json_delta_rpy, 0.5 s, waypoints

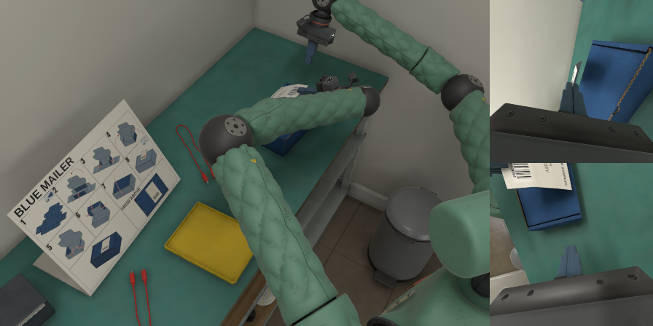R 900 -412 152, -7 27 -96, 97 26 0, 0. L 789 -279 160, 91 25 -34, -33 -8 -94, 0. Base. Camera 35 543 1127, 50 -40 -77, -62 -79 1

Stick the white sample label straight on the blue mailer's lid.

{"right": {"position": {"x": 0.3, "y": 0.2, "z": -0.2}, "rotation": {"roll": 0.4, "pitch": -0.8, "yaw": 0.3}}, "left": {"position": {"x": 0.1, "y": 0.7, "z": -0.3}, "rotation": {"roll": 0.0, "pitch": 0.0, "yaw": -0.5}}, "base": {"forward": 0.1, "left": 0.0, "turn_left": 0.0}}
